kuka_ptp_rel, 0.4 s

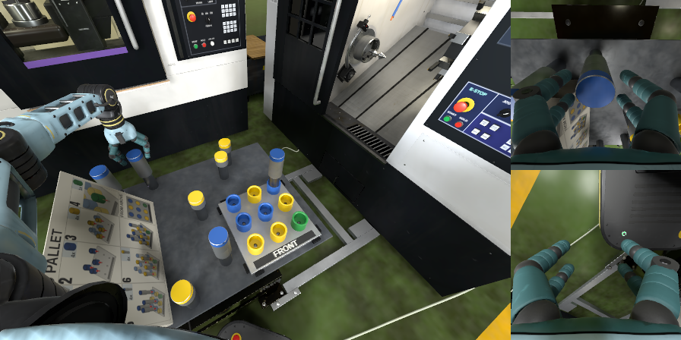R joints 8 15 -114 31 7 -14 17, 87 -234 509, 0 0 -100, 0 100 0, 63, tips 19 -40 131, 19 40 131, -19 40 131, -19 -40 131. L joints 81 64 -93 49 -86 79 -61, 494 581 999, 0 0 -100, 71 -71 0, 60, tips 19 38 131, 19 -38 131, -19 -38 131, -19 38 131. Torso joints 812. Base. Head 17 49. Camera 127 25 1510, 63 19 -75, 30 -96 0

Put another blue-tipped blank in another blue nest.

L: PTP_REL {A1 -1.15, A2 -0.85, A3 0.11, A4 -1.43, A5 0.42, A6 -0.94, A7 -0.66}
